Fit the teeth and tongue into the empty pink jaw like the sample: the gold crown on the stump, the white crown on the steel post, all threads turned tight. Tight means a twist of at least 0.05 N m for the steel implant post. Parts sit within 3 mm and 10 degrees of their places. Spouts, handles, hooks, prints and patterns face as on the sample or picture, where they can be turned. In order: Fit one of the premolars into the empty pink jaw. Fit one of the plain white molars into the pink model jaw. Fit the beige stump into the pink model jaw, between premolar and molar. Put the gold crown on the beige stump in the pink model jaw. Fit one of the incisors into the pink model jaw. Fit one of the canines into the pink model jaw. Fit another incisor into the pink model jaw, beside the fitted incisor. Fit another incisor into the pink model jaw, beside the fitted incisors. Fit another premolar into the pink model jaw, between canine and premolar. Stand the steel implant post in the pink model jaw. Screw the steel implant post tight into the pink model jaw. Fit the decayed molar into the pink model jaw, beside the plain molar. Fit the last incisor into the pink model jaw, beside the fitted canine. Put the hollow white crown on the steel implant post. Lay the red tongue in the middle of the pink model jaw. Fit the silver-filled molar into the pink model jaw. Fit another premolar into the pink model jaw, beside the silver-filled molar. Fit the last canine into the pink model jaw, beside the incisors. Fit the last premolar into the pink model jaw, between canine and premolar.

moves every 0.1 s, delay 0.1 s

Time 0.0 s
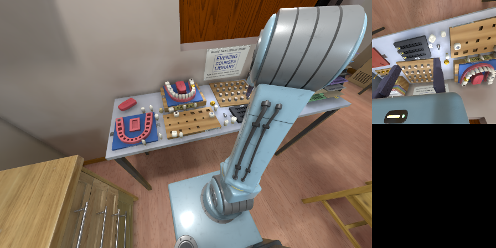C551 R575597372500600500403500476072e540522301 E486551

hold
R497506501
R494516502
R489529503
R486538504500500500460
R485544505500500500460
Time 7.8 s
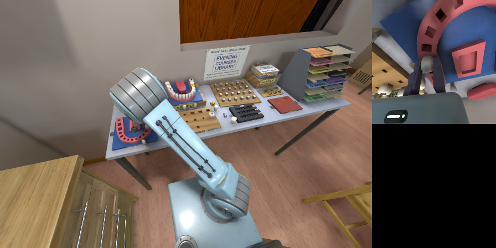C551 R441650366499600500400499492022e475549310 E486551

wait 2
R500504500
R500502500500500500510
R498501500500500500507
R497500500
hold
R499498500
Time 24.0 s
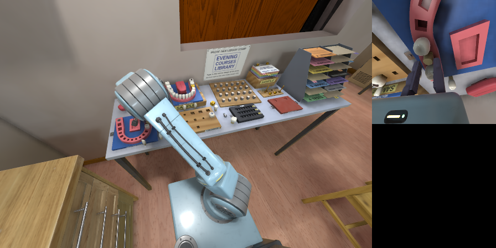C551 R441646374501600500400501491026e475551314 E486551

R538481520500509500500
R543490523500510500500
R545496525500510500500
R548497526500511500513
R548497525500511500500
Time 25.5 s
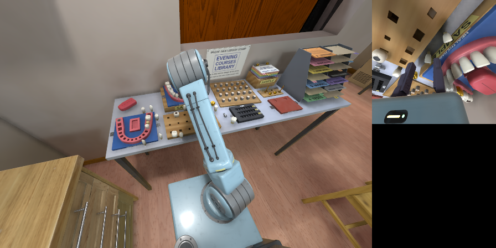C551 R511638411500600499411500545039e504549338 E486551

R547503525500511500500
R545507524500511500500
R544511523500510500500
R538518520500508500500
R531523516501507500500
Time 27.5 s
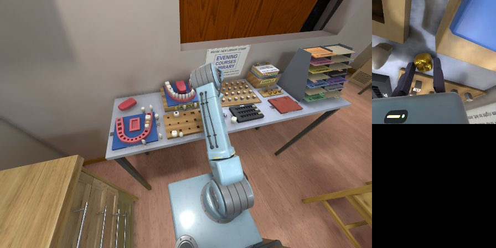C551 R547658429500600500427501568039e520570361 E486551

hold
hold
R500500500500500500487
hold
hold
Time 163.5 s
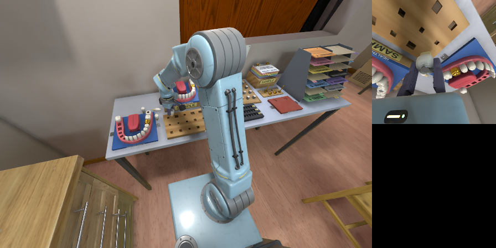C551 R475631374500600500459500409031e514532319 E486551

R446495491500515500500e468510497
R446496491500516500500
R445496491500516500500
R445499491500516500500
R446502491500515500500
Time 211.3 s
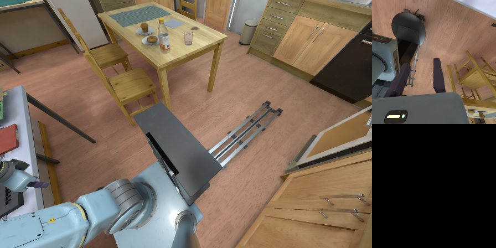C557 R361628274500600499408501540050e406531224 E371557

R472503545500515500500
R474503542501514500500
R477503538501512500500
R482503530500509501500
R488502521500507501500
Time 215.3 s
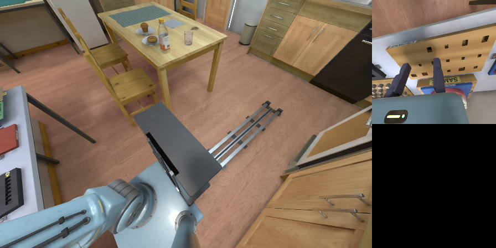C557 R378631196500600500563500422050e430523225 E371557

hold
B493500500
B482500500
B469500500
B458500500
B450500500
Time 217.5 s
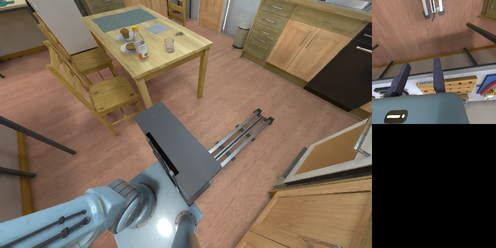C557 R378631196500600500562500422050e430523226 E371557

E530499
E555499
E581498
E606498
E629497
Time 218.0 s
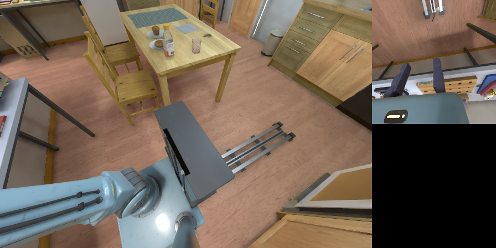C557 R372631228500600500541500409050e429523243 E385557

E648497
E662497
E672497
E677496
E680496
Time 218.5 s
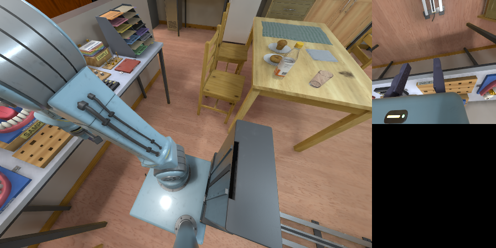C556 R408631325500600500461500408050e458523293 E433556

E678496
E669497
E655497
E639497
E620497
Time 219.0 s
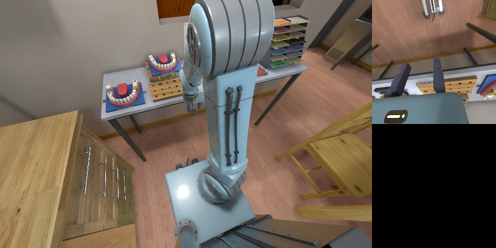C555 R516632364500600500403500475050e521523304 E485555

E596498
E570499
E542499
hold
hold
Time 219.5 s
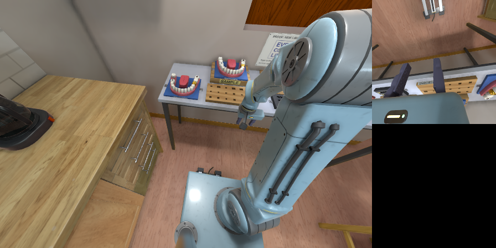C554 R569632345500600500402500519050e549524289 E511554

hold
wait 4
B500500502
B499500506
B498500511
B496500516
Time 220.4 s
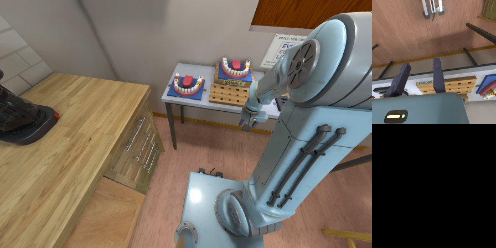C554 R571632344500600500402500521050e550524288 E512554

B494500521
B492500525
B491500530
B489501536
B487502540
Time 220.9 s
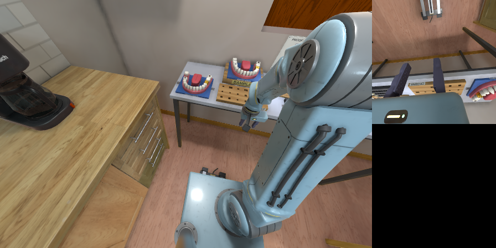C554 R571632344500600500402500521050e550524288 E512554

B485502544
B483502548
B481503552
B478505556
B476507560
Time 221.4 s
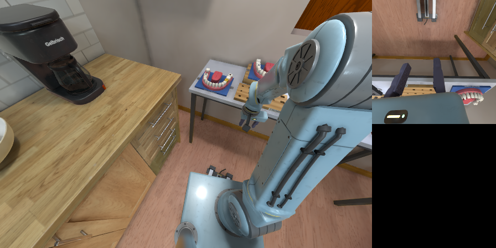C554 R571632344500600500402500521050e550524288 E511554

B473509563
B471511567
B469513570
B467516573
B466519575
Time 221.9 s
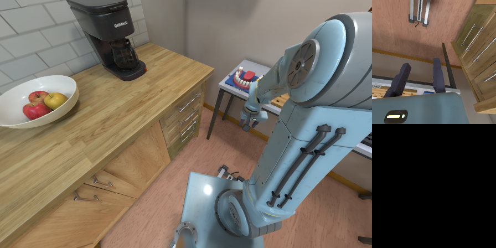C554 R571632344500600500402500520050e550524288 E512554

B464523580
B463526581
B463530583
B464534585
B465536584
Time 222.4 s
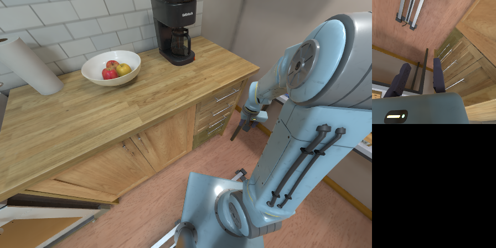C554 R571632344500600500402500520050e549524288 E511554

B467539584
B469543586
B471545586
B474547586
B477549589
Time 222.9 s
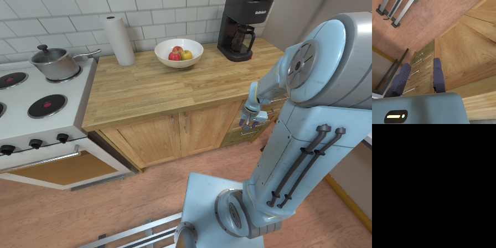C554 R571632344500600500402500520050e550524288 E512554

B480550588
B484550587
B488549585
B491549585
B495548583
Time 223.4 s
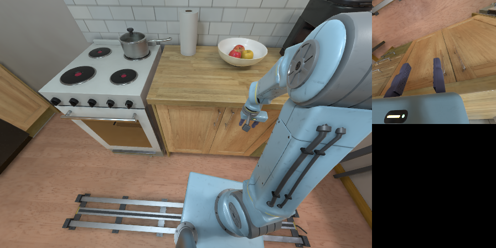C554 R571632344500600500402500521050e550524288 E512554

B498545580
B500542579
B503539576
B505536572
B507533569
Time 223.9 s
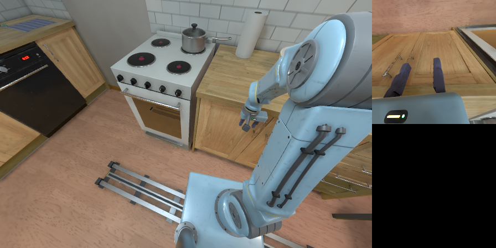C554 R571632344500600500402500521050e550524288 E512554

B508529566
B508527564
B508524560
B509521557
B509517552
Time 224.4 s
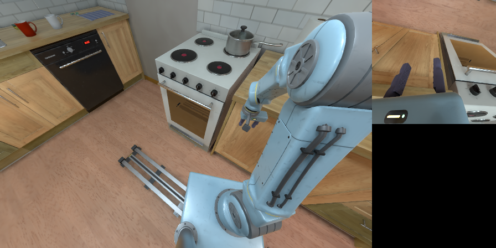C554 R571632344500600500402500521050e550524288 E512554

B508515549
B507513544
B507511539
B506510535
B505508530
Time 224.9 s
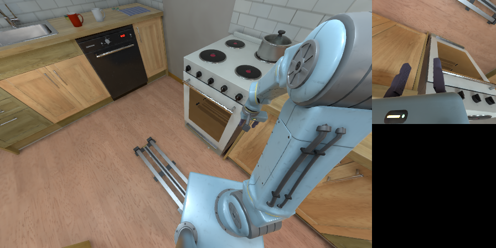C554 R571632344500600500402500521050e550524288 E512554

B505506527
B504504521
B503503516
B502502511
B501502506
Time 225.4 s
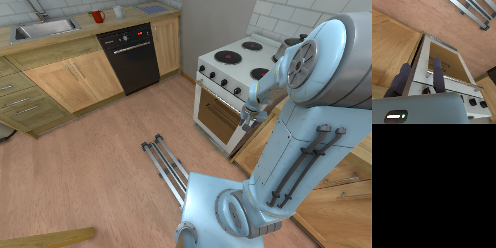C554 R571632344500600500402500521050e550524288 E512554

hold
hold
hold
hold
hold
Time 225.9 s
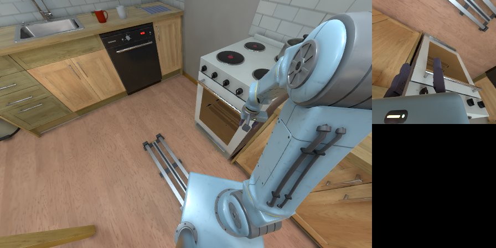C554 R571632344500600500402500521050e550524288 E511554

hold
B502502500
B509510500
B519522500
B529533500
B535540500
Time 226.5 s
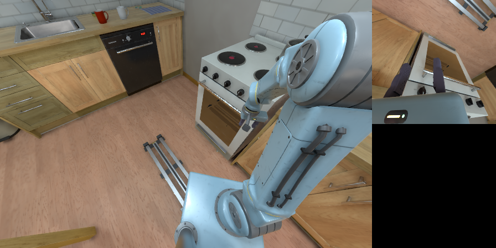C554 R571632344500600500402500521050e549524289 E511554

B537542500
B535540500
B530534500
B522524500
B511512500
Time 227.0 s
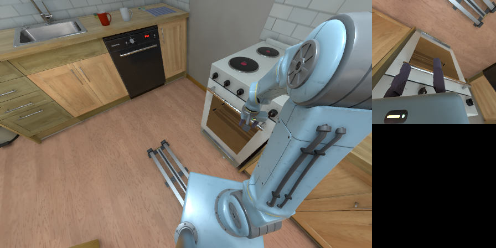C554 R571632344500600500402500521050e550524288 E512554

hold
hold
hold
hold
hold
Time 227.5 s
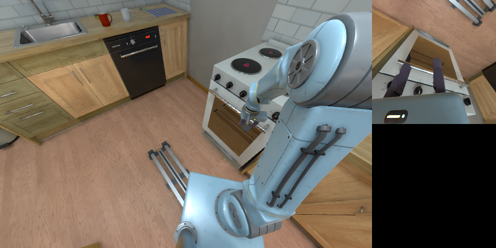C554 R571632344500600500402500521050e550524288 E512554

hold
R500501500
R500505500e500505500
R500509500e500510500
R500513500e500514499
R500517500e500518499
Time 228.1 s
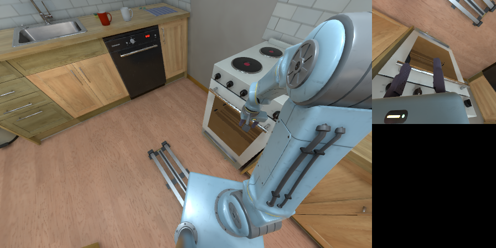C554 R571632344500600500402500521050e550523288 E512554

R500522500e500521501
R500526500e500523504
R500526500e500522504
R500522500e500521501
R500520500e500521499
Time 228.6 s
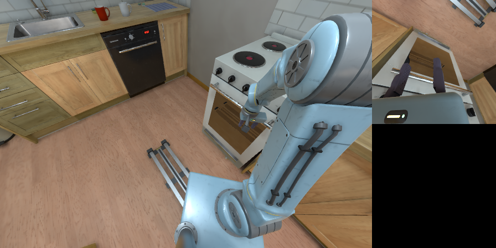C554 R571634344500600500402500520050e550523290 E512554

R500521500e500522500
R500520500e500521500
R500521500e500521500
R500522500e500521501
R500522500e500521500
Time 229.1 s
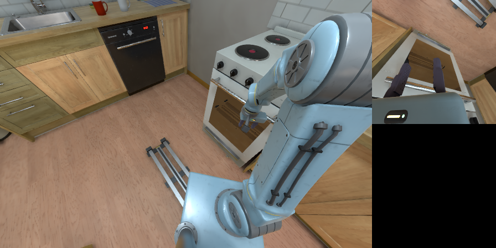C554 R571634344500600500402500521050e550523290 E512554

R500519500e500520499
R500520500e500520500
R500520500e500520500
R500519500e500520499
R500519500e500520499
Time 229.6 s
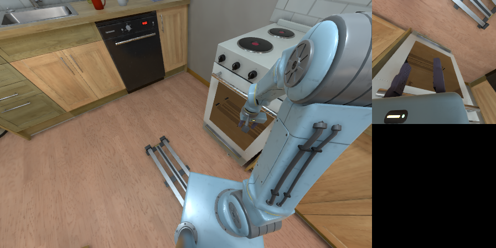C554 R571634344500600500402500521050e550523290 E512554

R500521500e500521500
R500522500e500521501
R500520500e500520500
R500519500e500520499
R500520500e500520499
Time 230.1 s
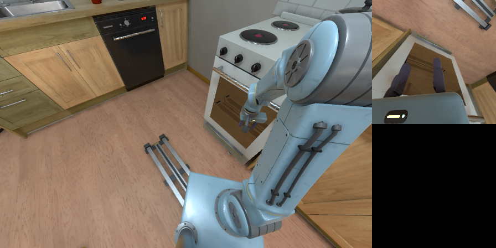C554 R571634344500600500402500521050e550523290 E512554

R500521500e500521500
R500521500e500521500
R500521500e500521500
R500520500e500520499
R500518500e500520498
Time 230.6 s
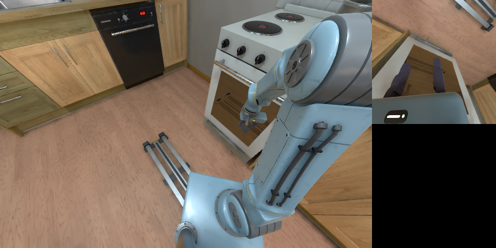C554 R571634344500600500402500521050e550523290 E512554

R500514500e500519495
R500509500e500513496
R500505500e500506499
hold
hold
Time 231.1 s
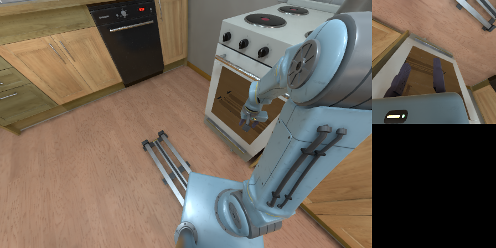C554 R571632344500600500402500521050e550524288 E512554

hold
R500502500
R500505500e500505500
R500509500e500510499
R500513500e500514499
R500517500e500517500
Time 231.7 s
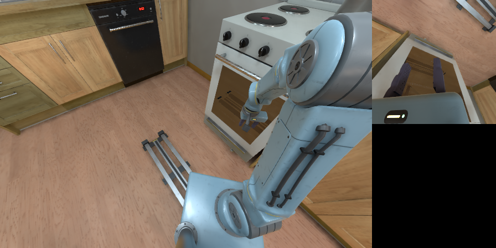C554 R571632344500600500402500521050e550524288 E512554

R500522500e500520501
R500525500e500522503
R500525500e500522503
R500523500e500521502
R500522500e500521501
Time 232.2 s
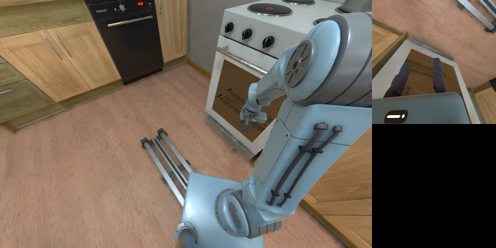C554 R571633344500600500402500520050e550524289 E512554

R500521500e500521500
R500521500e500522500
R500519500e500520499
R500519500e500520499
R500520500e500521500
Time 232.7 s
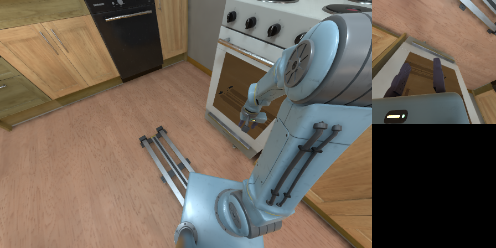C554 R571633344500600500402500521050e550524290 E512554

R500522500e500521501
R500522500e500521501
R500520500e500521500
R500520500e500520500
R500520500e500520500
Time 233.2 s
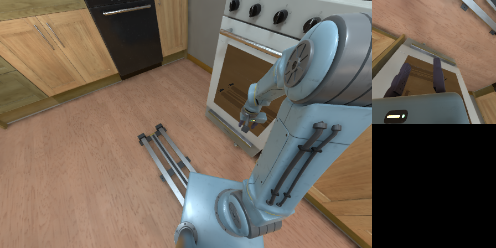C554 R571634344500600500402500521050e550524290 E512554

R500520500e500520500
R500519500e500520499
R500520500e500521499
R500521500e500521500
R500521500e500521500
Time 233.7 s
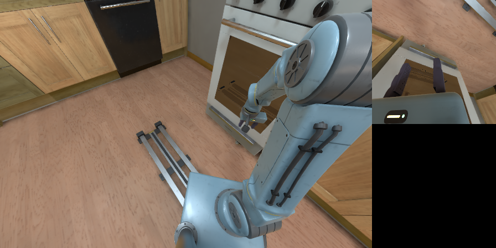C554 R571633344500600500402500521050e550524289 E512554

R500521500e500521500
R500520500e500521500
R500521500e500521500
R500521500e500521500
R500519500e500520499
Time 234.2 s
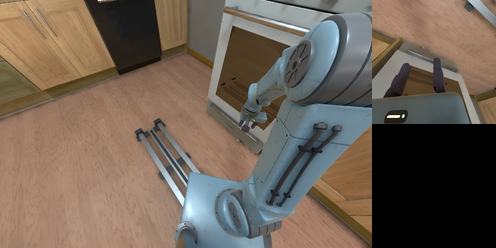C554 R571633344500600500402500520050e550524289 E512554

R500515500e501519496
R500510500e501515496
R501505500e500507498
R500502500
hold
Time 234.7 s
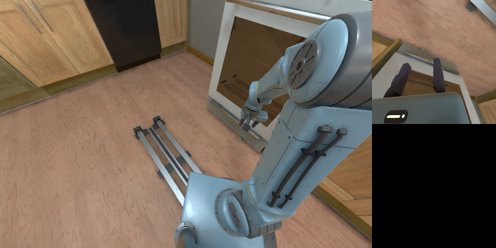C554 R571631344500600500402500521050e550524288 E512554

hold
hold
hold
Re494501502
Re489502504
Re488502504
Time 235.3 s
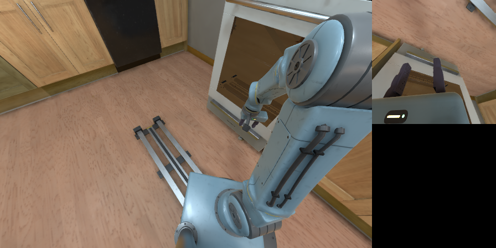C554 R571632344500600500402500521050e549524288 E512554

Re488503504
R500501500e487503505
Re486503505
Re486504505
Re485505506
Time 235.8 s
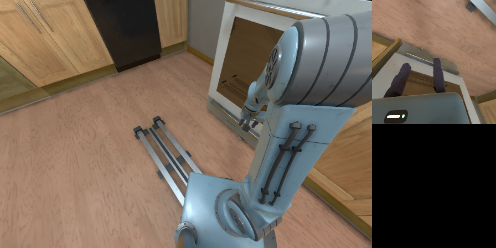C554 R571632344501600500402500520050e542525291 E512554

Re485505506
Re484505507
R500501500500500501500e483506507
Re483507507
Re482508507
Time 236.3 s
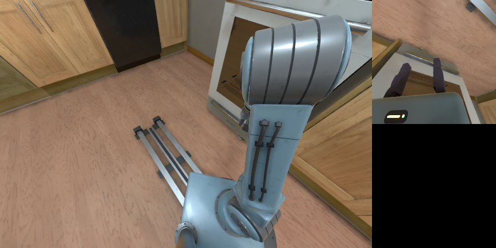C554 R571632344500600500402500520050e533528294 E512554

Re481508508
Re480509509
R500503501500499499510e484509509
R502511502501495497500e494506508
R505520504502489495500
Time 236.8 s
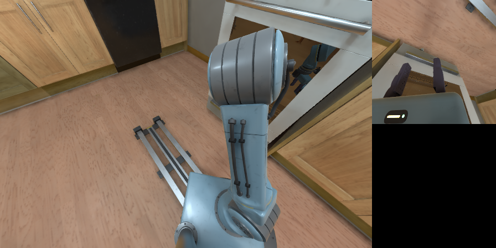C554 R571632344501600500402501520050e524532298 E512554

R508530507503483492500
R509537510503479489500
R510540510503477488500
R510539510503478488500
R510540510502478487500
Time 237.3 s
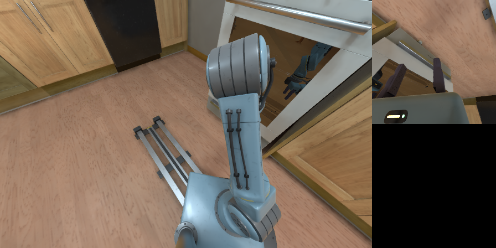C554 R575649348515599507402516488060e526537308 E512554

R510540510500478486500
R511539510499478486500
R511539510499478486500
R510540511498478485500
R509539511497480486500e513535535
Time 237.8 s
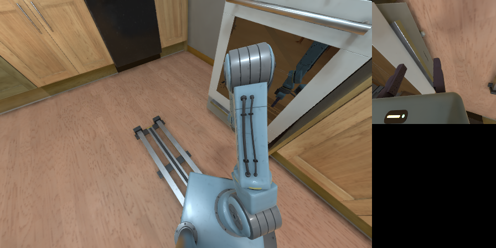C554 R581671353534593516422537451060e540547325 E512554

R509541511496480485500e503542535
R510539510496480485500e493546532
R509540510494480484500e482552531
R509538510494481484500e476555527
R510539510493482484500e471559522
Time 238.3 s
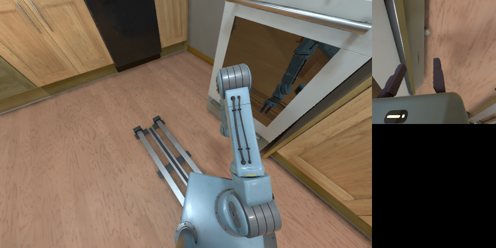C554 R586692358551582524458549423060e539570343 E512554

R510540510492483483500e468563517
R509539510492483482500
R510538510491484482500
R513536512491485483500
R516534514490485482500
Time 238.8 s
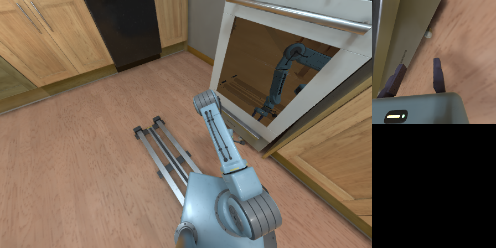C554 R592713363566568532501542409060e522605351 E512554

R518533516489486482500e473569489
R519533517489487481500e480571485
R521532517488488481500e486572481
R519529516489489482500e493564480
R514524514491491486500e504545487
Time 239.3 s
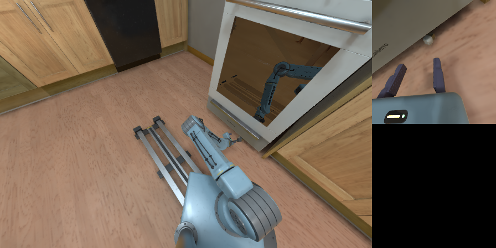C554 R602731372578551537535515407060e510643345 E512554

R509517509493494490500e508526494
R504508505e506511499
Re502502500
hold
R500500499500500500500
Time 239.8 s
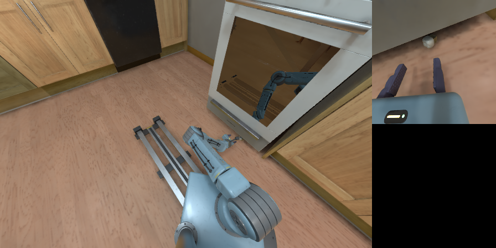C554 R606739376581542540544500410060e512656341 E512554

R502502501500501499485
R508505505501504499500e513501506
R516510510501507498500e532497515
R525515515501511496500e553496521
R529517517502513495500e561503517
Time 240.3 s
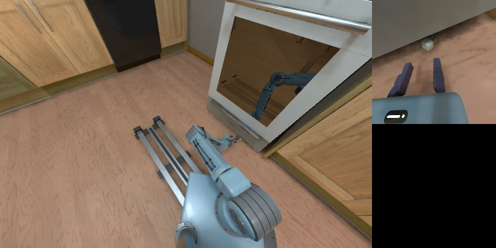C554 R610741378584540536539500408045e518656344 E512554

R524514513502511496500e555505510
R518511510501507497500e555500508
R510505506501504498500e538497506
hold
hold
